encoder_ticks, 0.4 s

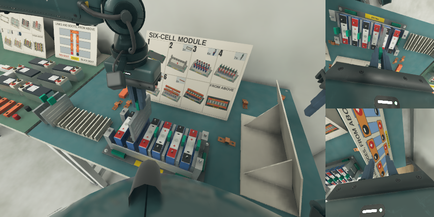R joints 97 93 -75 124 -78 108 -117, 302 -401 232, 0 0 -100, -49 -87 0, 33. L joints 124 20 -110 107 -61 75 53, 382 33 222, 0 0 -100, 42 91 0, 8. Torso joints 405. Base. Head -5 47. Camera 109 -7 492, 68 -6 -73, -8 -100 0
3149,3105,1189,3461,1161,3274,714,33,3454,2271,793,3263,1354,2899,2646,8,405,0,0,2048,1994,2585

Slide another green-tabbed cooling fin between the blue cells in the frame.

3149,3105,1189,3461,1161,3274,714,33,3442,2269,782,3273,1331,2879,2651,0,405,0,0,2048,1994,2585
